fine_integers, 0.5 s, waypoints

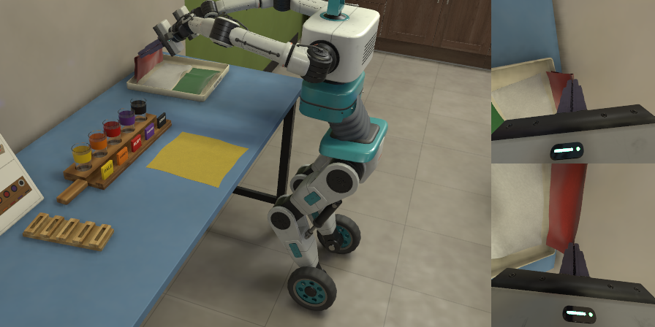R 816 -64 132, 81 12 -57, 56 9 82, 2. L 787 124 134, 81 12 -57, 57 9 82, 2. Base. Camera -395 1803 961, 33 -77 -55, -91 -42 4
81566,-6374,13248,15300,17821,9261,200,78656,12446,13373,15352,17822,9215,232,0,0,0

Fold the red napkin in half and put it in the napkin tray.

81492,-6458,12859,15303,17812,9262,0,78570,12361,12958,15355,17822,9218,513,-18,5,-1
